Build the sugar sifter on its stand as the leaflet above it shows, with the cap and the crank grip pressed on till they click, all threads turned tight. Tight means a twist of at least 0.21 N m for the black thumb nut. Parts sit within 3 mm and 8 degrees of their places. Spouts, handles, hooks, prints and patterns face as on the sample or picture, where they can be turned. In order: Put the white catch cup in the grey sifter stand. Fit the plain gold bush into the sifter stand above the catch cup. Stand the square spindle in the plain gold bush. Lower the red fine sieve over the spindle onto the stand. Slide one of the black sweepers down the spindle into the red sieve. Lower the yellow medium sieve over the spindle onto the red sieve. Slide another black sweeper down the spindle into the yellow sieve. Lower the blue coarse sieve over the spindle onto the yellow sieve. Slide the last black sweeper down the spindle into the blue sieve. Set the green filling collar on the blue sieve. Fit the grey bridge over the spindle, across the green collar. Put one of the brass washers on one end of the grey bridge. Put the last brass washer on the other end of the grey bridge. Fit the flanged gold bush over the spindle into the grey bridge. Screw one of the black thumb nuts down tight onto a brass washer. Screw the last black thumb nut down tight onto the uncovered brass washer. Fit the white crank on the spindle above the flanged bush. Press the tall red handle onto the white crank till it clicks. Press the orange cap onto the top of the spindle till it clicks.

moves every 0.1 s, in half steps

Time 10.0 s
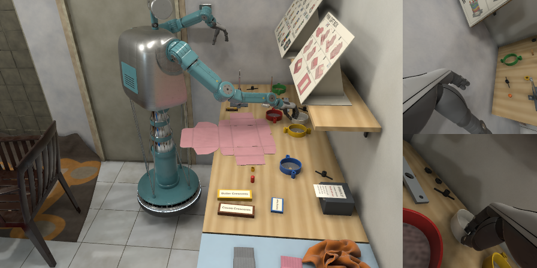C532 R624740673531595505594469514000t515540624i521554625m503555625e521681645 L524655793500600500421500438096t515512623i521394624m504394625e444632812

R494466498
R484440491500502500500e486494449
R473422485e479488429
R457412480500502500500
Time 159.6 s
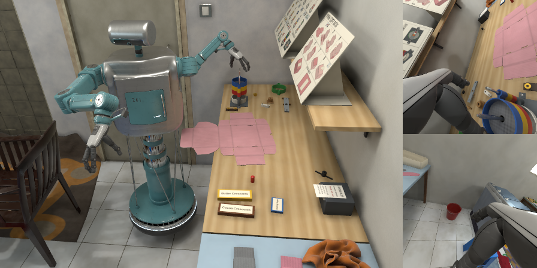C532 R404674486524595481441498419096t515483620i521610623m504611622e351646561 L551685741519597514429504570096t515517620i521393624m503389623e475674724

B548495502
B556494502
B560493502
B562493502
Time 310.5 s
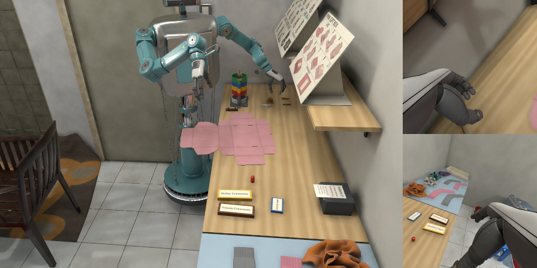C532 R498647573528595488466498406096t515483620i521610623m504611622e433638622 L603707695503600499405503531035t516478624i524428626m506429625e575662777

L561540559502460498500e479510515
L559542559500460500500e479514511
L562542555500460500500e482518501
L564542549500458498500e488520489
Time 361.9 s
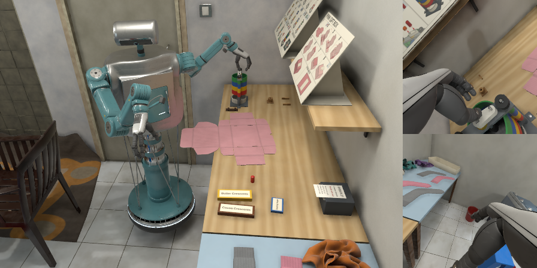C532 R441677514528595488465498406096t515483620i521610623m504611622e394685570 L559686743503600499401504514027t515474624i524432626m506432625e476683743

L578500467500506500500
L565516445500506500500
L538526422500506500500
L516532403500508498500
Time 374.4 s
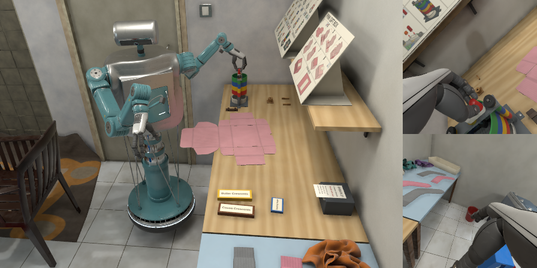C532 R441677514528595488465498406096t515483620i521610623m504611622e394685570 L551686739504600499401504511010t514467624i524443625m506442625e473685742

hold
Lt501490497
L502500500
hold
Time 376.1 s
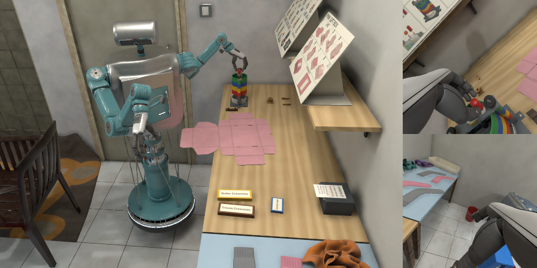C532 R441677514528595488465498406096t515483620i521610623m504611622e394685570 L551686739504600499401504511023t515472624i524435625m506434626e473685742

L500472500i500499500
L500468500
L500482498
hold
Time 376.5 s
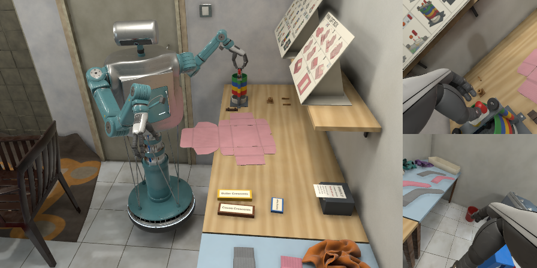C532 R441677514528595488465498406096t515483620i521610623m504611622e394685570 L551681739504600499401504512024t515472624i524434625m507434626e474682744

hold
hold
Lt500496500i500505500m500506499
hold
Lt500496500i500505500m500505500
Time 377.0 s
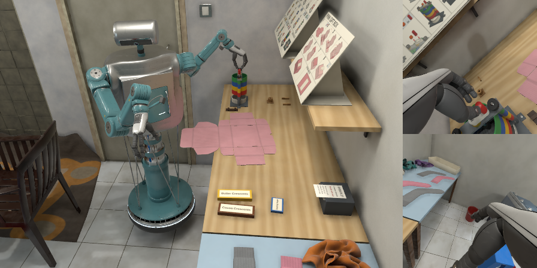C532 R441677514528595488465498406096t515483620i521610623m504611622e394685570 L551681738504600499401504512016t515469624i524438625m507439625e474682744

Lt500497500i500505500m500504500
Lt500497500i500505500m500504500
Lt500497500i500505500m500505500
Lt500496500i500505500m500505500
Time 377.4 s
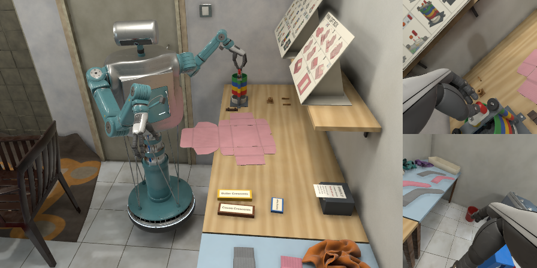C532 R441677514528595488465498406096t515483620i521610623m504611622e394685570 L551681738504600499401504511007t515466624i524444626m507444625e474682744

Lt500496500i500505500m500505500
Lt500496500i500505500m500505500
Lt500496500
Lt500496500
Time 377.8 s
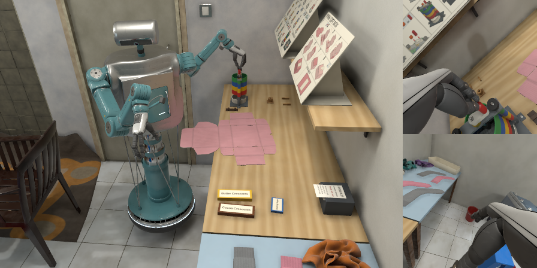C532 R441677514528595488465498406096t515483620i521610623m504611622e394685570 L551681738504600499401504511000t516461624i524449626m507449625e474682744

Lt500496500
Lt500499499i499501499m500501499
Lt500495498i499503498m499503498
Lt500496499i499503499m499503499
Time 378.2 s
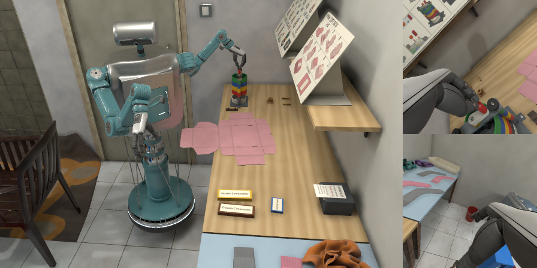C532 R441677514528595488465498406096t515483620i521610623m504611622e394685570 L551681738504600499401504511000t515459624i524450625m506450625e474682744

Li500502500m500502500
hold
Lt500497499i499502499
L498504498
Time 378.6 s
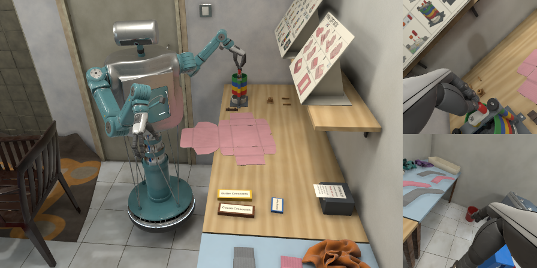C532 R441677514528595488465498406096t515483620i521610623m504611622e394685570 L551681738504600499401504512000t515459624i524450625m507450625e474682744

L498508498502500500500
L500510498
L500510498
L500512500
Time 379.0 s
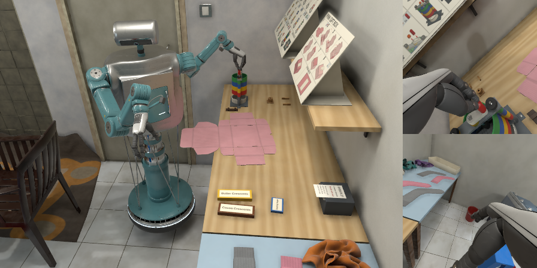C532 R441677514528595488465498406096t515483620i521610623m504611622e394685570 L551683738504600499401504511000t515459624i524450625m507451625e473683743

L500514500t501493498i499503499m499503499
L500516500t501492497m499503498
L500518500t500494498i499505499m500503499
L500520502
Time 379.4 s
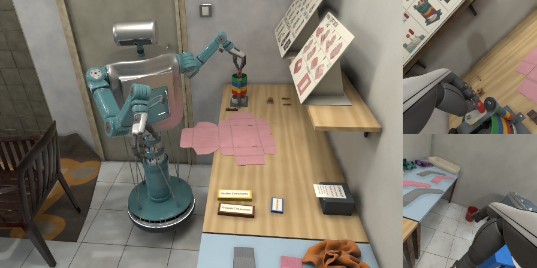C532 R440677514528595488465498406096t515483620i521610623m504611622e394685570 L551684738505600500401505511000t515459624i524450626m506451625e473684743

L500520502m500503499
L500522500
hold
hold
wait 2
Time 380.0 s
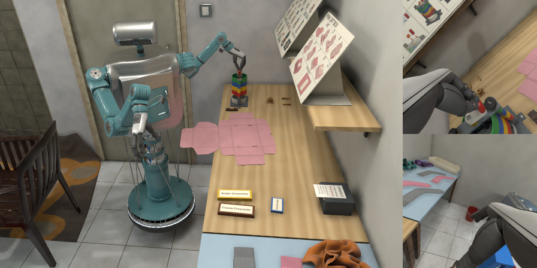C532 R440677514528595488465498406096t515483620i521610623m504611622e394685570 L551684738505600500401505511000t515459624i524451625m506452625e473685742

hold
hold
hold
hold
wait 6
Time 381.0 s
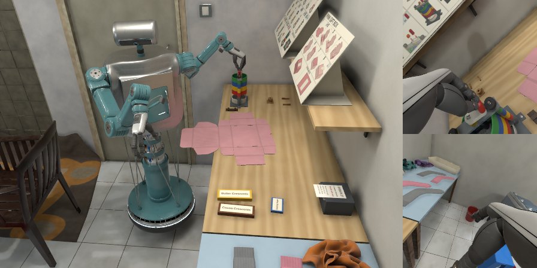C532 R440677514528595488465498406096t515483620i521610623m504611622e394685570 L551684738505600499401505512000t515459624i524451625m506452625e473685742

hold
hold
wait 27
L500504502t501495498i499503499m500501499e504504498
L500486504t500502499i500496500m500494500
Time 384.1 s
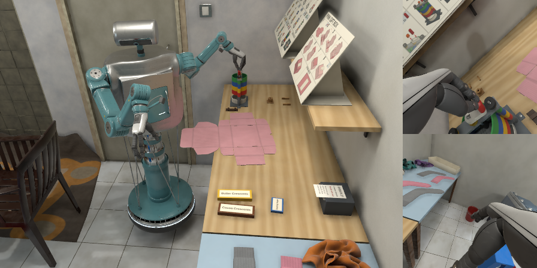C532 R440677514528595488465498406096t515483620i521610623m504611622e394685570 L551683738504600499401504512000t515459624i524451625m506451625e473685742

L500460508t500511501i502487501m501485501
L495440518500498500500t500515501i500483500m501482501
L490454544500492500500i500485499m500486500
L487484567500486500500i499491499
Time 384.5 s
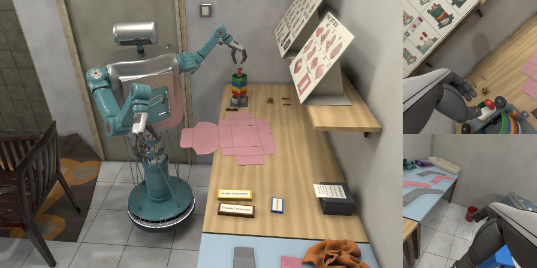C532 R441677514528595488465498406096t515483620i521610623m504611622e394685570 L550674744504600499400504508025t515473625i524434625m507433625e475678746

L482512587500482500500
L478528597500480500500
L474538599502480500500
L470546593502482500500e474518491
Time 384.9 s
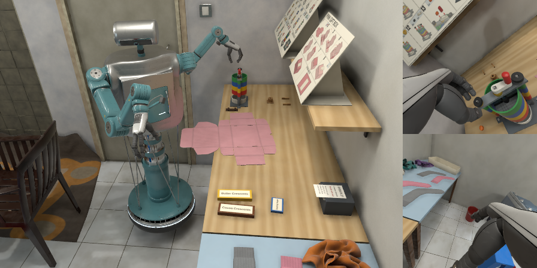C532 R441677514528595488465498406096t515483620i521610623m504611622e394685570 L545680764504600500400504494028t515475625i524432625m507431625e469678746

L474558581500484500500
L485570569500484500500
L503580558502484500500
L522586551502484500500
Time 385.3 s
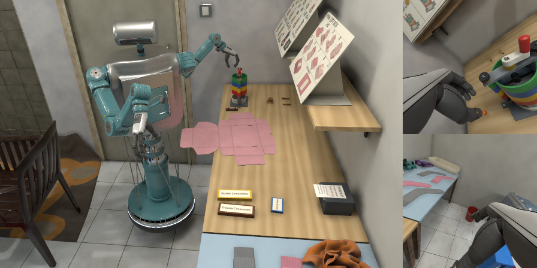C532 R440677514528595488465498406096t515483620i521610623m504611622e394685570 L543695778504600500402504483028t515475625i524432625m507431625e466684743

L536590546502484500500
L542592544502484500500
L544592544502482500500
L544592542500482498500
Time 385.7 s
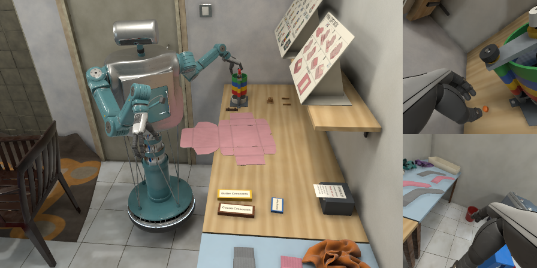C532 R441677514528595488465498406096t515483620i521610623m504611622e394685570 L551715788503600500404503471028t515475625i524432625m507431625e472688740

L542588542500484498500
L540582540502484500500
L533562530502488500500
L521540519502492498500
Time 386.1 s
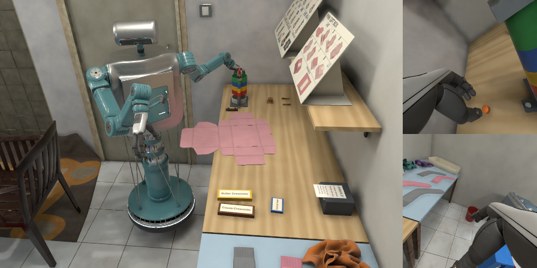C532 R441677514528595488465498406096t515483620i521610623m504611622e394685570 L558730795503600501408503462028t515475625i524432625m507431625e482690739

L512518509
hold
hold
hold
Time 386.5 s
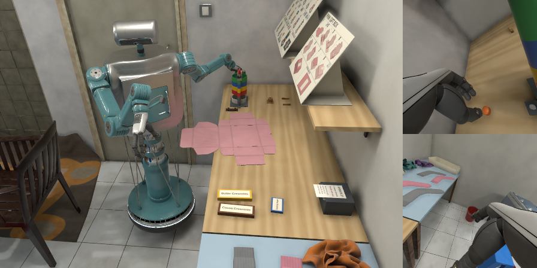C532 R441677514528595488465498406096t515483620i521610623m504611622e394685570 L559731796504600501408504461028t515475625i524432625m507431625e483690738

L498518500
L498536500500498502500e508514490
L498548500e513516489
L500548500
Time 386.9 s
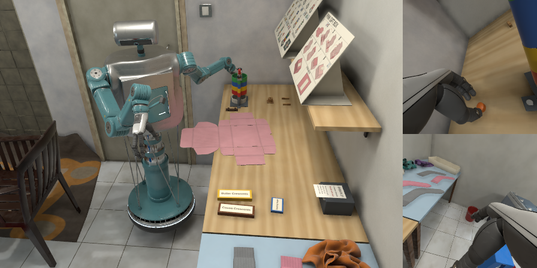C532 R441677514528595488465498406096t515483620i521610623m504611622e394685570 L558739796503600501408503460028t515475625i524432625m507431625e485692737

L500542500
L500530502
L500516500
hold
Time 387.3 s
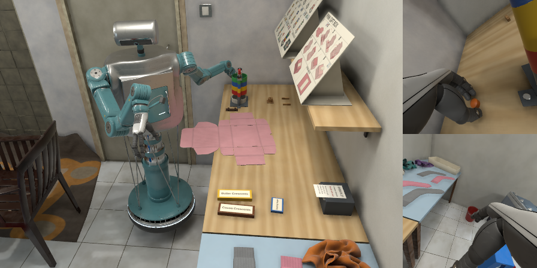C532 R441677514528595488465498406096t515483620i521610623m504611622e394685570 L558744796503600501408503460028t515475625i524432625m507431625e486693736

hold
L500502500
hold
Lt500493500i500505500m500504500
hold
Li500505500m500504500
Lt500494499i500505500m500504500
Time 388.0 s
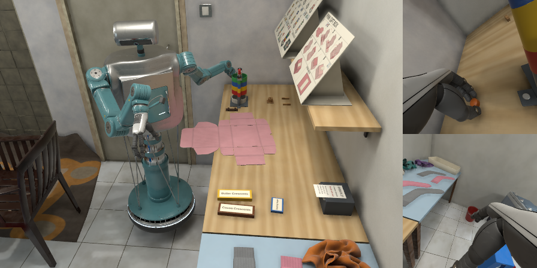C532 R440677514528595488465498406096t515483620i521610623m504611622e394685570 L558744796503600501408503460019t515470625i524437625m506435625e486693736

Lt500494499i500505500m500504500
Lt500499500i500501500m500504501
Lt500498499i500502499m499500500
Lt501492498i499504499m500502499
Lt501486496i499507498m500505497
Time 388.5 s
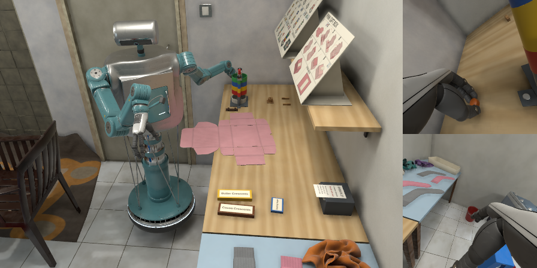C532 R441677514528595488465498406096t515483620i521610623m504611622e394685570 L558744796503600501408503460014t515468624i524439625m506438625e486693736

Lt502483495i499508498m500507497
Li499508497
Li498509497
Lm500507497
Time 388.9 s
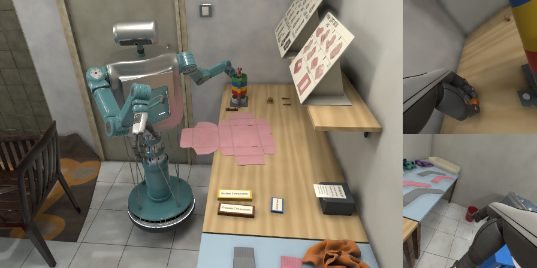C532 R441677514528595488465498406096t515483620i521610623m504611622e394685570 L558744796503600501408503460012t515466624i524440625m506438625e486693735

hold
hold
L500486500
L498466498
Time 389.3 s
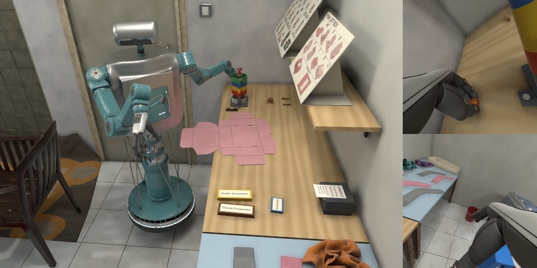C532 R441677514528595488465498406096t515483620i521610623m504611622e394685570 L558743796503600501408503460012t515466624i524440625m507439625e486693736

L492436490500502500500
L487414481
L479398473500504500500
L473396467500506500500
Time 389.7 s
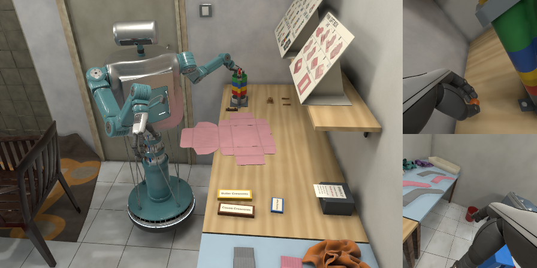C532 R441677514528595488465498406096t515483620i521610623m504611622e394685570 L556727793503600502408503461012t515466624i524441625m507439625e479691738

L472396463e465488510
L472396461500504500500e473484513
L472396461500506500500e477476517
L472396461498506500500e481466521
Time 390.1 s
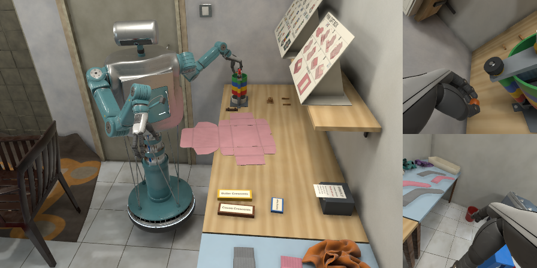C532 R441677514528595488465498406096t515483620i521610623m504611622e394685570 L550705784503600502406504465012t515466624i524441625m507439625e472688740

L476400457498506500500e489466520
L482410449498508502500
L495432430498510502500
L508450412500510500500
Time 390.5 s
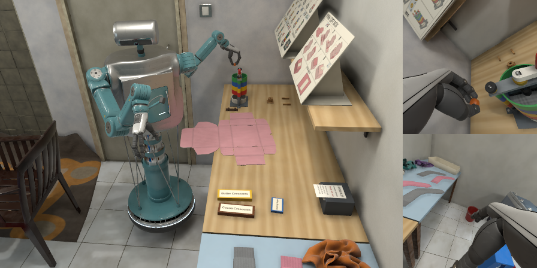C532 R441677514528595488465498406096t515483620i521610623m504611622e394685570 L546687773503600501405503470012t515466624i524441625m507439625e470682744

L518466401500510500500
L524478401498510500500
L524496415
L519512437498504500500
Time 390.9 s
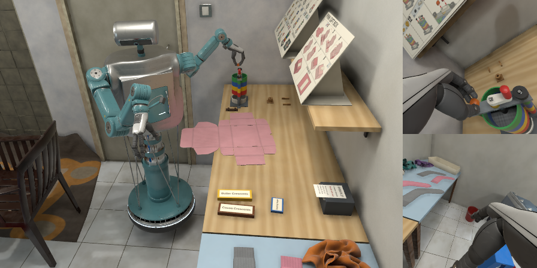C532 R441677514528595488465498406096t515483620i521610623m504611622e394685570 L551682753503600501403504476012t515466624i524441625m507439625e473683743

L512520464e511520488
L505520486
L502514496
L500506500
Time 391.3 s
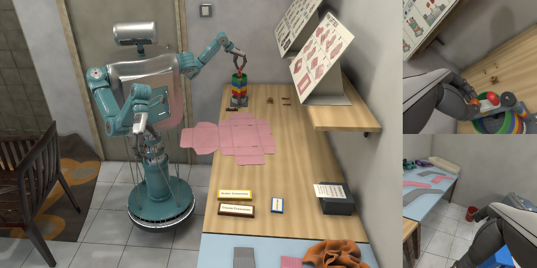C532 R441677514528595488465498406096t515483620i521610623m504611622e394685570 L552686749503600501403503476012t515466624i524441625m507439625e474686742

hold
hold
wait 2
L500500502
hold
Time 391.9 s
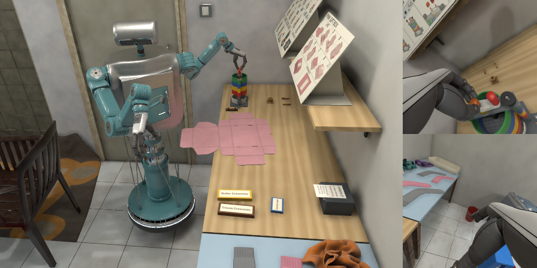C532 R441677514528595488465498406096t515483620i521610623m504611622e394685570 L552686749503600501403503476012t515466624i524441625m507439625e474686741

L500500502
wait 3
L500502500
L498506498500502502500
L498508498
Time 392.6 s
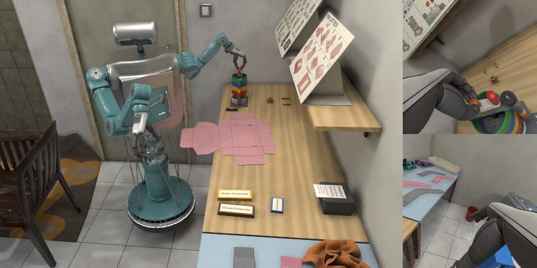C532 R441677514528595488465498406096t515483620i521610623m504611622e394685570 L552686749503600501403503477012t515466624i524441625m507439625e474687741

L500510500
L500510500
L500508500
L500504500
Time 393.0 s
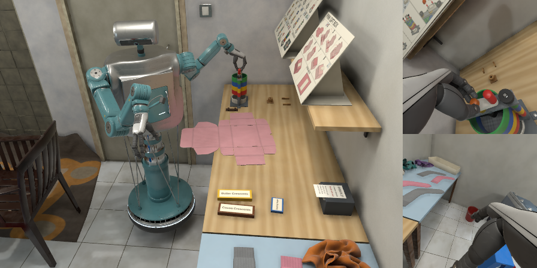C532 R441677514528595488465498406096t515483620i521610623m504611622e394685570 L552688749502600501403502477012t515466624i524441625m507439625e473687741

hold
hold
Lt502488496i499506498m499505498
Lt501496499i500502499m500502499
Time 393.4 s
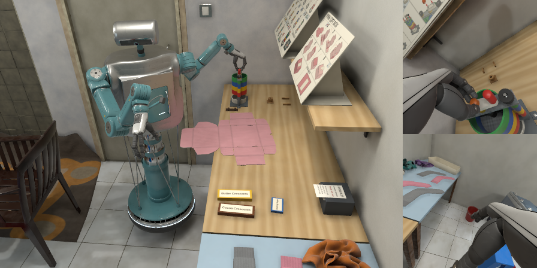C532 R441677514528595488465498406096t515483620i521610623m504611622e394685570 L552688749502600501403502477012t515466624i524441625m507439625e473688741

Lt500501500i500499500m500499500
Lt500501500i500499500
Lt500502500i499498500m500498500
Lt500502500i500498500m500497500
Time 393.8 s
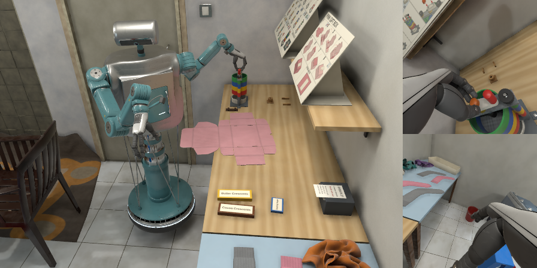C532 R441677514528595488465498406096t515483620i521610623m504611622e394685570 L552688749502600501403502477016t515469625i524438626m507437625e473688741

Lt500506500i500494500m500494500
Lt500505500i500495500
Lt500503500m500498500
hold
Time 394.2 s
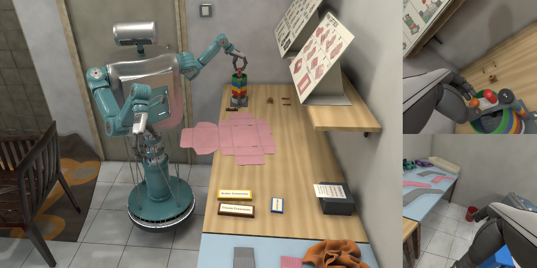C532 R441677514528595488465498406096t515483620i521610623m504611622e394685570 L552688749502600501403502477027t515474625i524433625m507432625e473688741

L500498500
L500484500
L500470500
L500476500
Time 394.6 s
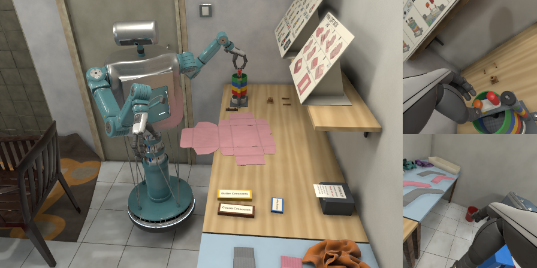C532 R441677514528595488465498406096t515483620i521610623m504611622e394685570 L552685749502600501403503477027t515474625i524433625m507432625e474686742

hold
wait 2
Lt500493500i500505500m500504501
hold
Lt500494500i500506500m500505500
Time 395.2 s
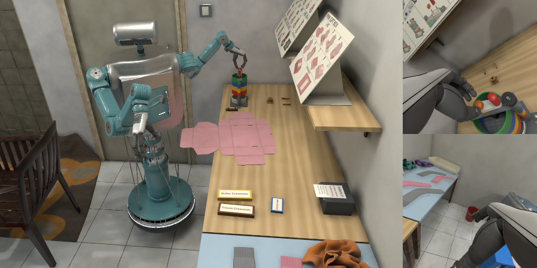C532 R441677514528595488465498406096t515483620i521610623m504611622e394685570 L552684749502600501403502477019t515469625i524436626m507435626e475685742

Lt500494500i500506500m500506500
Lt500495500i500506500m500506500
Lt500495500i500506500m500506500
Lt500495500i500506500m500506500
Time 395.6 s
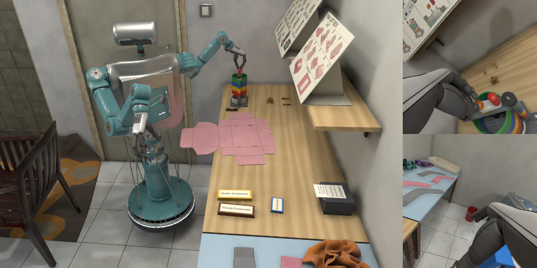C532 R441677514528595488465498406096t515483620i521610623m504611622e394685570 L552684749502600501403502477006t515463625i524443626m507442626e475685742

Lt500494500i500506500m500506500
Lm500506499
Lt500494498i499504498m500503498
Lt501491497i498505498m499504498
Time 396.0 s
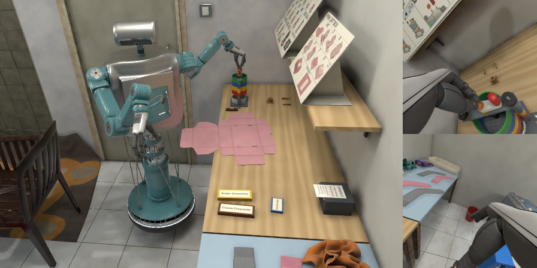C532 R441677514528595488465498406096t515483620i521610623m504611622e394685570 L552684749502600501403502477000t515458625i524449626m507448625e475685742

Lt501492498
Lt501496499i499502500m500502500
hold
L502500500t501497499m500501499
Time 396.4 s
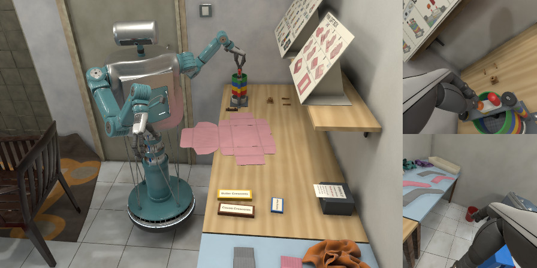C532 R441677514528595488465498406096t515483620i521610623m504611622e394685570 L552684749502600501403502477000t515457625i524449626m506448626e475685742

L504502500500500498500i500502499
L504506500i500502499
L502508500i500502499
L500510500t501496498m500502499
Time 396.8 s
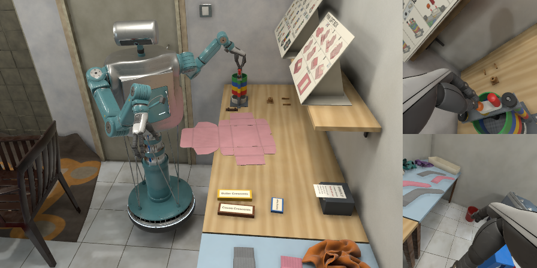C532 R441677514528595488465498406096t515483620i521610623m504611622e394685570 L553685749503600501403503477000t515457625i524449626m506448625e475686742

L500512500t501495498i499503499
L500514500
L500518500t501492498i499504499m500503499
L502522500
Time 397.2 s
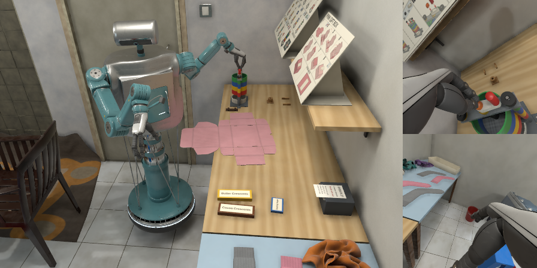C532 R440677514528595488465498406096t515483620i521610623m504611622e394685570 L553686749504600501403504477000t515457624i524449626m506448624e474687741

L502524500
L502528500
L502532500
hold
hold
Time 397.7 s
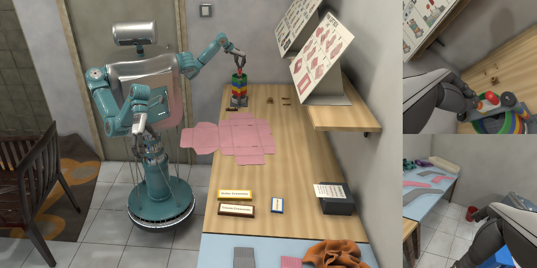C532 R440677514528595488465499406096t515483620i521610623m504611622e394685570 L553686749505600502403505477000t515457625i524450626m506448624e474687741

L502532506
L502532508
L502530508
L502526504
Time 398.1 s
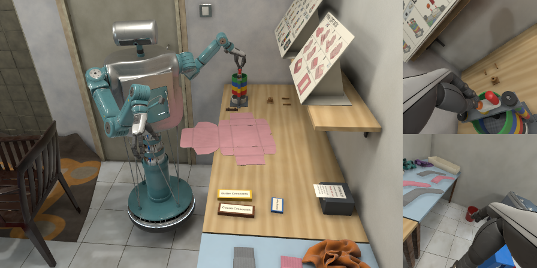C532 R440677514528595488465499406096t515483620i521610623m504611622e394685570 L553686749505600502403505478000t515456624i524449626m506448625e474687741

L502510504
L502492502
L502478502
L500470500t500496499i499502499
